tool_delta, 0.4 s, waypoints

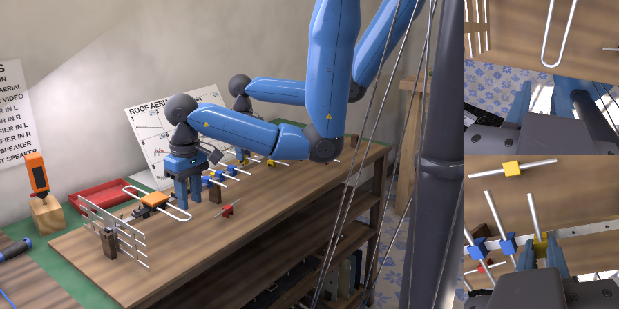R 12 540 1294, 0 100 0, 70 0 72, 19. L -124 497 924, 0 100 0, 70 0 72, 31. Base. Camera 666, -2 38 92, 100 4 0

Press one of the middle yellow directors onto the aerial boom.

R500500510500500500481 L500500500 B500500500
